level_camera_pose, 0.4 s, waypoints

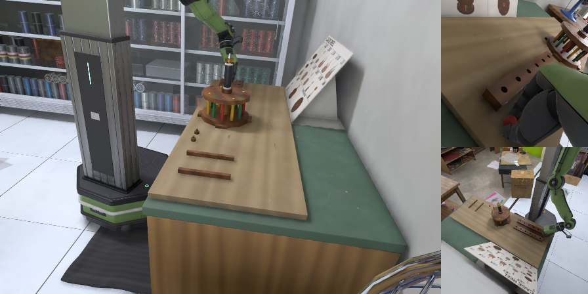R 79 389 1412, 3 100 -1, 22 -2 -97, 4, tips 15 32 124, 16 58 126, 6 44 67, -10 41 58. Base. Camera 1169, 3 48 88, 100 -7 0
R520597603503600499522498403004t500500500i500500500m500500500r500500500 B500500500

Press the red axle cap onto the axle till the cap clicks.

R521585606504600498536497407000t501509498i501492497m500500497r500501498
